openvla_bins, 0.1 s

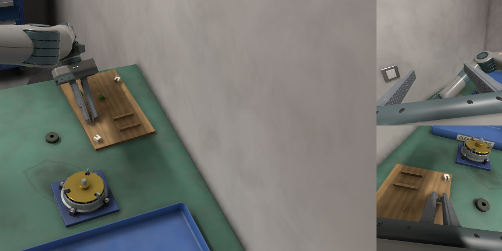R -303 -32 1657, 33 94 4, -84 31 -45, 15. L -506 -486 1468, 94 34 -8, -29 61 -73, 128. Camera 1222, 12 -70 -71

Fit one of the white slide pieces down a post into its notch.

128 125 125 128 128 128 20 128 128 128 128 128 128 255
